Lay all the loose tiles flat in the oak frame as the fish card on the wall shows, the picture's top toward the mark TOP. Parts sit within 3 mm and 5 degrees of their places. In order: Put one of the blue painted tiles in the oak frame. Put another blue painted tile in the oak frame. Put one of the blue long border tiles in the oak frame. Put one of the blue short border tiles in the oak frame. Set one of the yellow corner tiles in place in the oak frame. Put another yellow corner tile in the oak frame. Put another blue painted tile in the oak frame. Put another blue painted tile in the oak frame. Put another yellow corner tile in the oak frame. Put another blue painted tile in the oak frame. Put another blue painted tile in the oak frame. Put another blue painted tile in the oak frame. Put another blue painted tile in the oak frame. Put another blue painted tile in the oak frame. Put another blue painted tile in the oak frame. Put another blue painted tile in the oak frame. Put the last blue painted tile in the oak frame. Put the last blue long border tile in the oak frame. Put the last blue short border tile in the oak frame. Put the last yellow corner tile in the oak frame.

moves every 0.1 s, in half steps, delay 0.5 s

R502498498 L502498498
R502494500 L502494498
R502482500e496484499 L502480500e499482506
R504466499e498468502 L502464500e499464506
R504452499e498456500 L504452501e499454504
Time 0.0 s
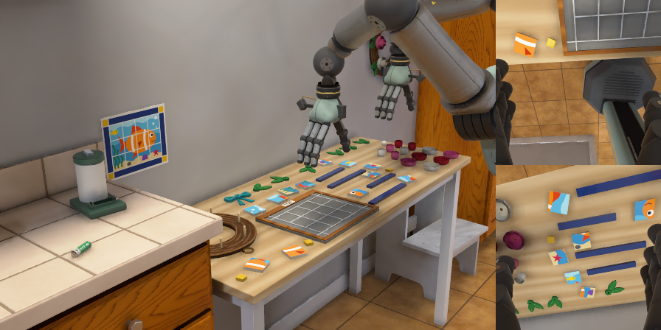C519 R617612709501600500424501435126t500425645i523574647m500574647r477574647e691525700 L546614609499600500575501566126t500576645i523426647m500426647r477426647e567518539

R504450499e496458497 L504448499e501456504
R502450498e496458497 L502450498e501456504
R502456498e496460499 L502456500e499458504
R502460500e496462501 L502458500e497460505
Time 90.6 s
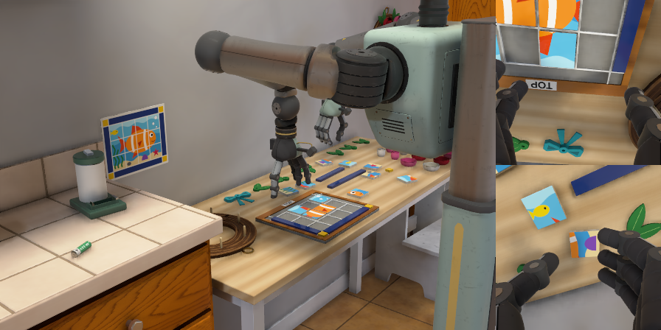C519 R573648757500600500415500447038t500471645i523527646m500527646r477527646e626547711 L522650645500600501436500423110t500563649i523415641m500435650r477415641e480546594

L481498492t500492500m500508500
L466498489t500490499m500510499
L450498485t500490499m500510499
L434500482502498502500t500492499m500511499
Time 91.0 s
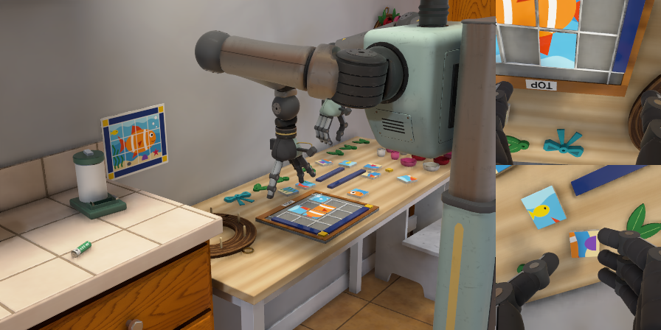C519 R573648757500600500415500447038t500471645i523527646m500527646r477527646e626547711 L522650645500600501436500423126t500575645i523399631m500426647r477400631e480546594

L427500479t500493500m500511500
L427498479502498502500t500494500m500511500e483496456
L423498480t500493500m500511501e485494456
L424498480502498502500t500493499m500512500e485496454
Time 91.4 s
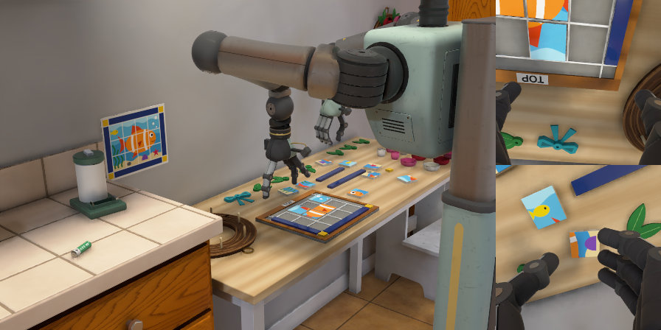C519 R573648757500600500415500447038t500471645i523527646m500527646r477527646e626547711 L516649644500600501436500423112t500566646i523399631m500436647r477397629e478546591

L424498480t500492499m500512500e487498456
L424498480502498502500t500492500m500512500e489500463
L424498480504498503500t500491500m500511500e492500468
L424500480t500491500m500512500
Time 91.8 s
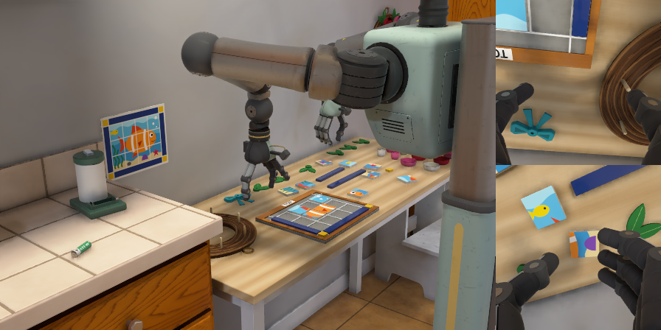C519 R573648757500600500415500447038t500471645i523527646m500527646r477527646e626547711 L500650640498600501437500423092t500558645i523399631m500449646r477397629e473545580

L424498480502500502500t500491500m500512500
L426498481501498504500t500491500m500512500
L424498480t500491500m500512500
L426498481502498502500t500489500m500512500
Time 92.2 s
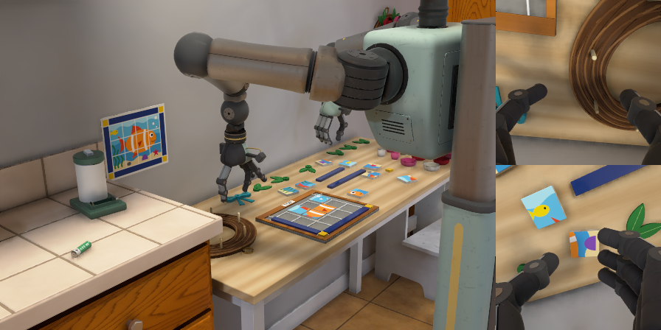C519 R573648757500600500415500447038t500471645i523527646m500527646r477527646e626548711 L483649635497600502438500422071t500551645i523399631m500462647r477397629e470544570

L424498480t500488500m500505500
L424498480502498502500t500488500m500506500e499500494
L424498480t500488500e500496498
L426498481501498504500t500488500
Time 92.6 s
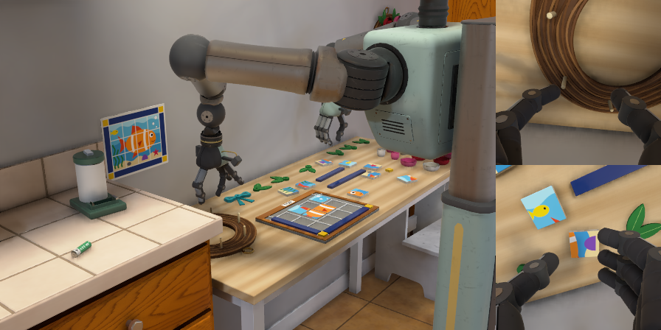C519 R573648757500600500415500447038t500471645i523527646m500527646r477527646e626548711 L469650632496600503438500421051t500542645i523399631m500474647r477397629e469545563

L426498481t500487500
L423498480502498502500t500497499i500499499m500506498
L426498483504498503500t500499500m500501500
L434498482t500498500e498520508
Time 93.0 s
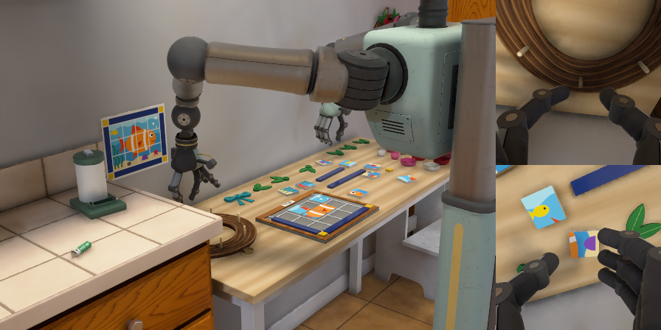C519 R573648757500600500415500447038t500471645i523527646m500527646r477527646e626548711 L450650627495600504439500420027t500529645i523399631m500484647r477397629e468545559

L444498484t500498500m500501500e499522514
L462500488500500502500t500493498i500500499m500508497r500502502e501512516
L477498493t500498500i500498498m500498500r500501500
L490498498t500498500i500497497
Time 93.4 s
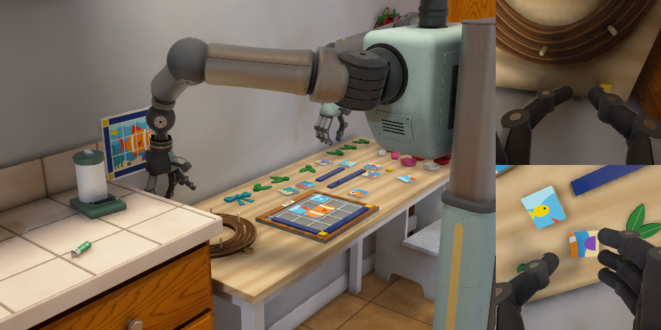C519 R573648757500600500415500447038t500471645i523527646m500527646r477527646e626548711 L433650623493600505441500420013t500519645i523399631m500488646r477397629e468546558

Li500496496r500499499
L502498498m500497501
Li500496496r500498498
Li500496496r500496497
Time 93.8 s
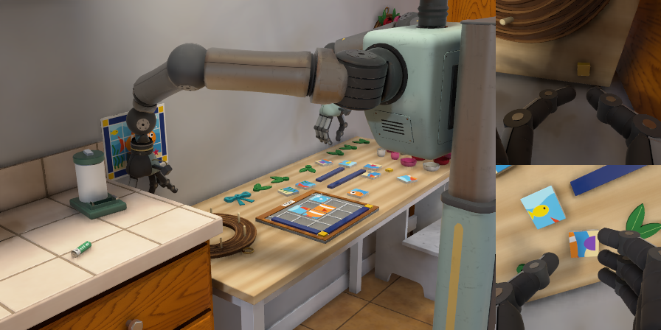C519 R573648757500600500415500447038t500471645i523527646m500527646r477527646e626548711 L422650620493600506441500419007t500516644i523401632m500492645r477398630e468549559

Li500496496
L504498499
Lr500499499
hold
Li500496496
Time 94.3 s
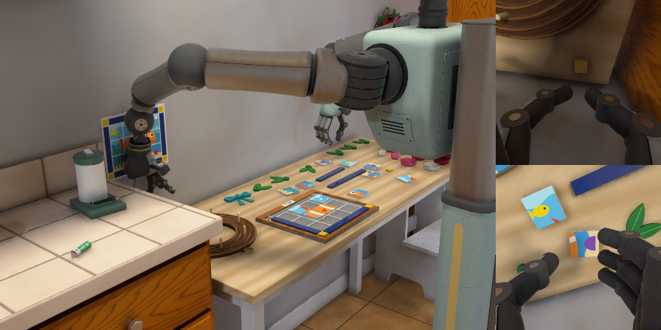C519 R573648757500600500415500447038t500471645i523527646m500527646r477527646e626548711 L421650620492600506441500420011t500516645i523401633m500487647r477400631e468549560

hold
hold
L500514500502498502500
L496532501i500496496
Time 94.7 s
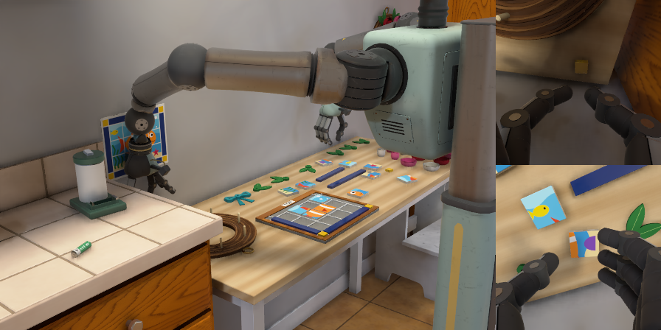C519 R573648757500600500415500447038t500471645i523527646m500527646r477527646e626548711 L421650620492600506441500419011t500515645i523402633m500487647r477398629e468549560

L493546503
L491552504
L493552503502498500500
L498546502i500496496
L500536500
L500522498
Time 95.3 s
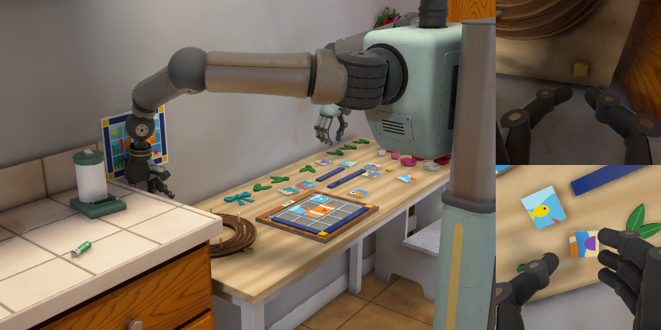C519 R573648757500600500415500447038t500471645i523527646m500527646r477527646e626548711 L420655620491599506441500419011t500515645i523402633m500487647r477398629e468551560

L502510498
Li500496496
hold
Lt500499500
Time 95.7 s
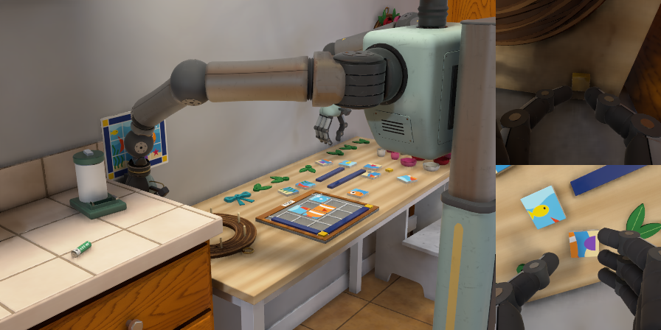C519 R573648757500600500415500447038t500471645i523527646m500527646r477527646e626548711 L419666621491599506442500418011t500515645i523402633m500487647r477398629e468558564

Li500495495m500502500
Lt500496500m500505500
Lt500496500
Lt500495500m500501500
Lt500495500
Lt500495500
Lt500495500
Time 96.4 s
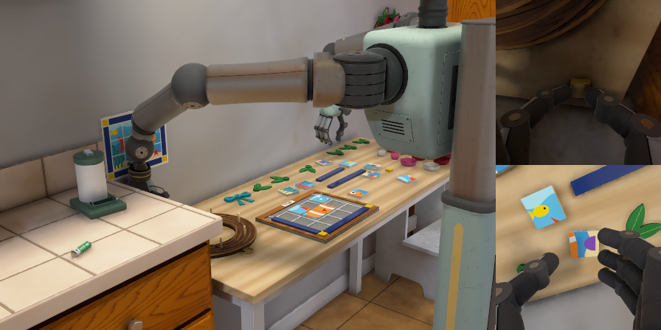C519 R573648757500600500415500447038t500471645i523527646m500527646r477527646e626548711 L419668621491599507442500418010t500515645i523402634m500487647r477398629e469560565

L502502500t500499500m500502499
L502502500t500495498i500496497m500510497r500502501
Lt500491496i500499500m500517493r500506505
Lt500488494i500503503m500520491r500506505
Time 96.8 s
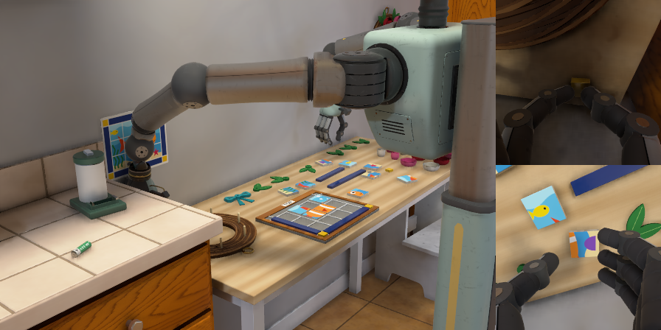C519 R573648757500600500415500447038t500471645i523527646m500527646r477527646e626548711 L419668621491599507442500418005t500512645i523402633m500488647r477398629e469560565

Li500507506m500520490r500506505
Li500508506r500506505
Li500506505r500507505
Li500504503r500507505
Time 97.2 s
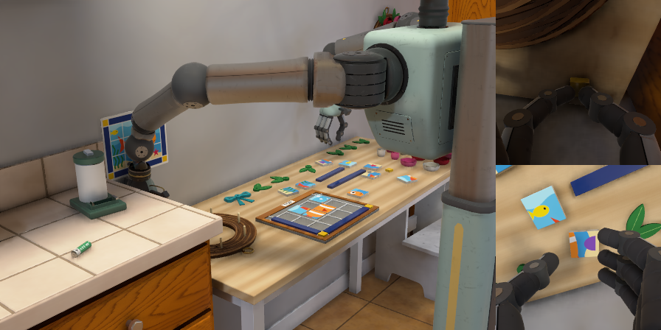C519 R573648757500600500415500447038t500471645i523527646m500527646r477527646e626548711 L419668621491599507442500418002t500509645i523401632m500490647r477399630e469560565

Lr500507504
Lr500507504
Li500501501r500507504
L502500498r500507504
